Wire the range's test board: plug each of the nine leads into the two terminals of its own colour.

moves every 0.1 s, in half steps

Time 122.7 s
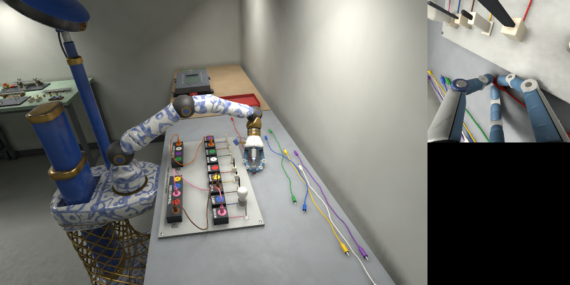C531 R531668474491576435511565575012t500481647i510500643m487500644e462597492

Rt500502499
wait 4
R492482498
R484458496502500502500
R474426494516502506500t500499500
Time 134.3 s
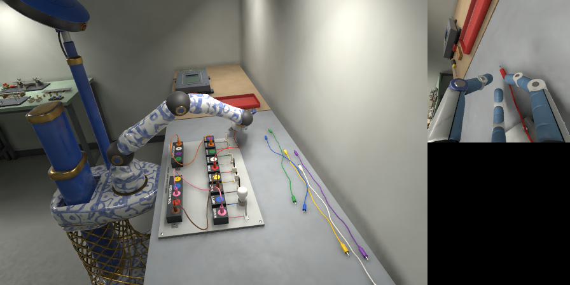C531 R519658564488555583508584446025t500479647i517511646m482510646e459589481

R492504542
R494512536
R496522526
R498530514
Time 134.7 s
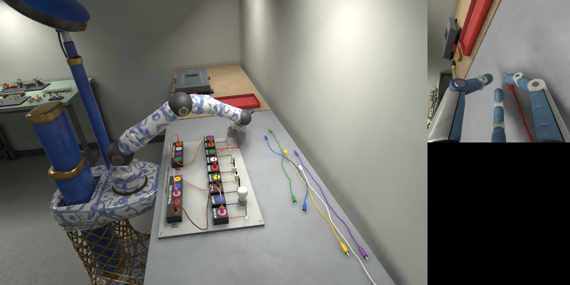C531 R518661570487554583508584446025t500479647i517511646m482510646e460591484

R500530504
R500528500
R500522500
R498514500
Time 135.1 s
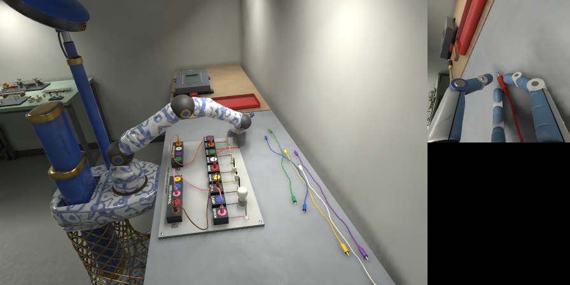C531 R518666571488554583508584447023t500479647i517508646m482508645e462594485

R498512500i501502501m500502501
Ri501504502m500504502
R500508502i501506502m499506502
hold
Rt500498500i489498501m512497500
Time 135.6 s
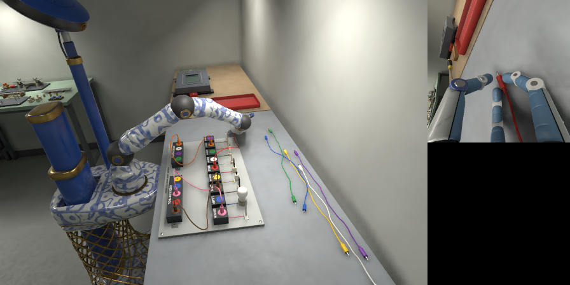C531 R518667571488554583508584447022t500479647i517506646m483506646e462594484

Ri480492491m520492491
Ri482494491m517493491
R498502502500498500500i487499493m513499493
Ri487502495
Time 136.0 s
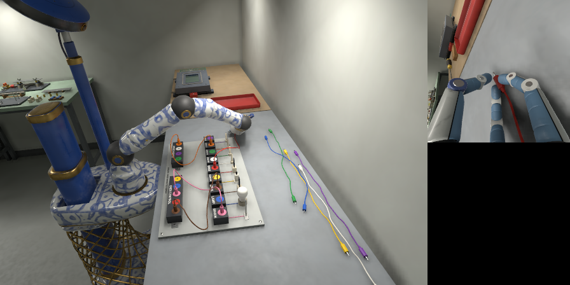C531 R518668571487554583508584446015t500477647i512500645m489501644e462595485

hold
Rm512501495
hold
hold
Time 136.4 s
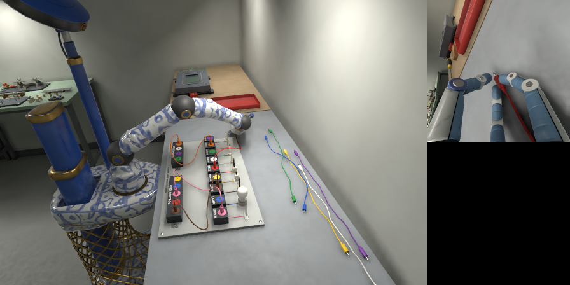C531 R518667571487554583509584446015t500477646i513502645m489502644e462595485

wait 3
Ri480496489m520495489
Ri479495488m521495488
Ri479496488
Rm519496489
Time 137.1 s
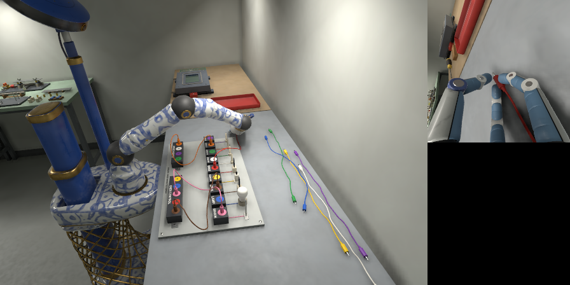C531 R518668571487554583509584446014t500477646i513500645m491500643e462595485

hold
hold
hold
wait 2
R498478492
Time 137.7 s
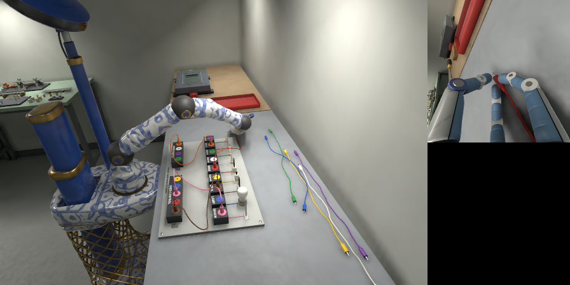C531 R518667571487554583509584446014t500477646i513500645m490500643e462595485

R494452482
R486420470498494494500
R482398460494488486500
R478382448492482480500
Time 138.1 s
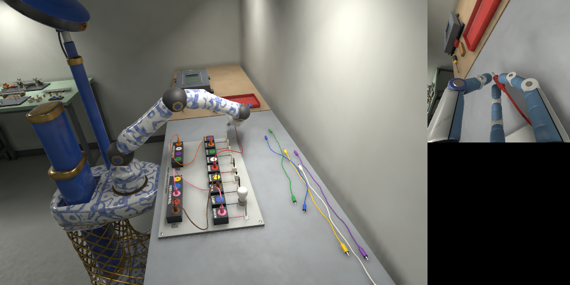C531 R515650564487557581517582445014t500477646i513500645m490500643e456585482

R474378440490478478500
R470380432488476474500
R468384424488472472500
R464392416486470470500
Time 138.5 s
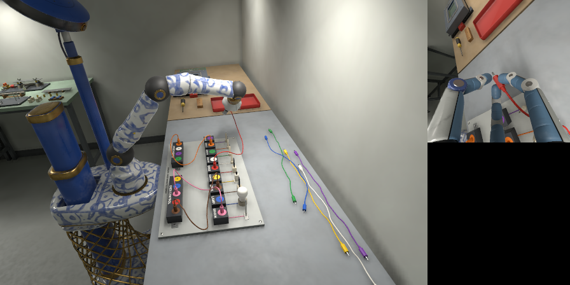C531 R508626549485566573542571444014t500477646i513500645m490500643e443572478

R462400410486470470500
R456408402486468468500
R452418394484466466500
R450432388484466466500
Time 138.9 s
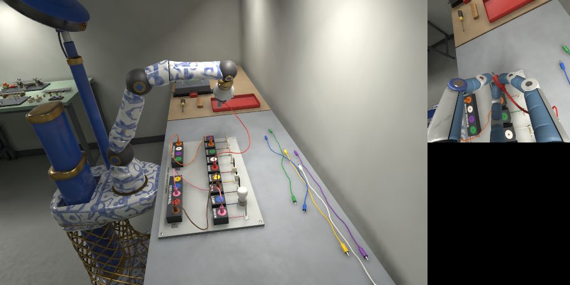C531 R499608528488577563569552450014t500477646i513500645m490500643e428563473

R448442384484466466500
R448452378482464464500
R446460376482464464500
R444464376482464464500
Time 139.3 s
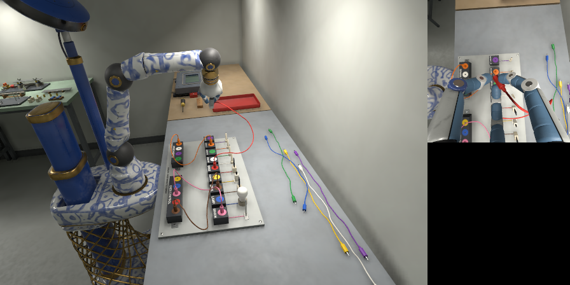C531 R490600506495585553588529462014t500477646i513500645m490500643e412557471

R444466374482464462500
R442468374482462462500
R442470374482464464500
R444470374482464464500
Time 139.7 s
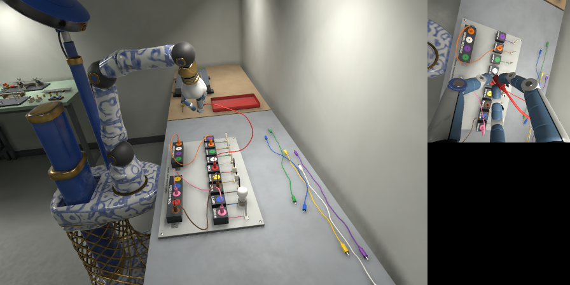C531 R478592476510590542599495487014t500477646i513500645m490500643e397554474

R444470374482464464500
R442472372482466464500
R442472372482468464500
R442476372482468466500
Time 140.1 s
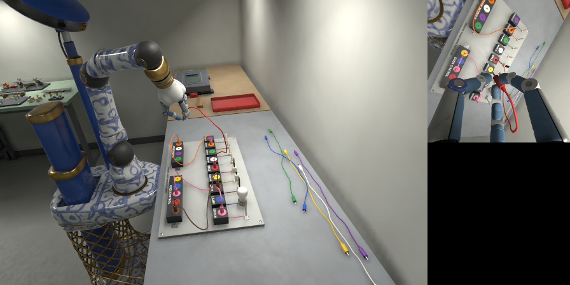C531 R468587453523590537595472510014t500477646i513500645m490500643e389554475

R444484372484468468500
R446504378484470470500
R450530388486472470500
R460566418486476472500
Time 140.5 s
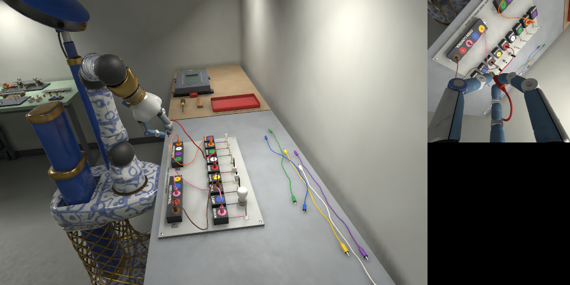C531 R456589426538586534580451535014t500477646i513500645m490500643e390554472

R474598448486478476500
R486622474486478478500
R492636490488480478500
R494640496490484482500
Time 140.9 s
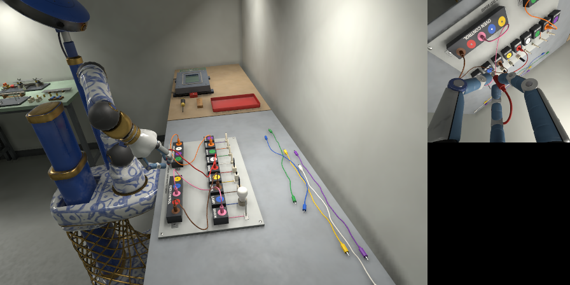C531 R454615421547581534564442550014t500477646i513500645m490500643e389554472

R496638498494490490500
R498628500496494496500
R498612500
R498586500
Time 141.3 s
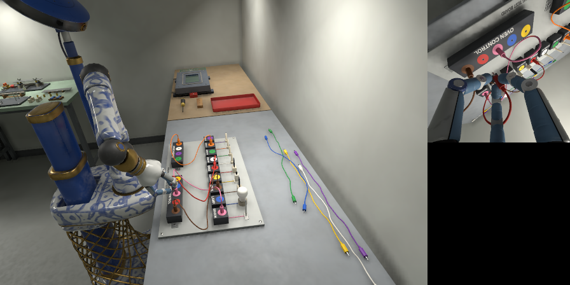C531 R453641420549580535559440554014t500477646i513500645m490500643e394554467

R498560500
R498532500
hold
hold
